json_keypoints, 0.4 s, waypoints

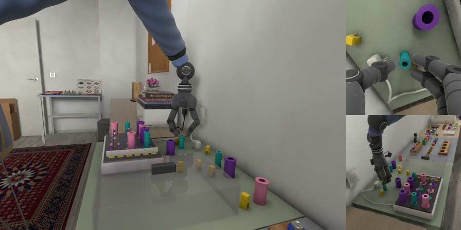R 856 -20 78, 0 0 -100, -86 51 0, 27, tips 0 -26 176, 15 25 177, -15 24 178. Base. Camera 556 -750 301, 32 93 -18, 95 -32 4
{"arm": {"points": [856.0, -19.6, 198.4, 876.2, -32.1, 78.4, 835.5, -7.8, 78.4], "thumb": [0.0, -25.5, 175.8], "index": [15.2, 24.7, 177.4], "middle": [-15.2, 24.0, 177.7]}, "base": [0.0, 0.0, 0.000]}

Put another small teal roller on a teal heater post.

{"arm": {"points": [855.9, -20.1, 181.9, 873.3, -30.9, 61.9, 838.4, -10.0, 61.8], "thumb": [0.0, -20.8, 175.5], "index": [15.2, 21.1, 177.1], "middle": [-15.2, 19.4, 177.4]}, "base": [-0.2, 0.1, 0.000]}
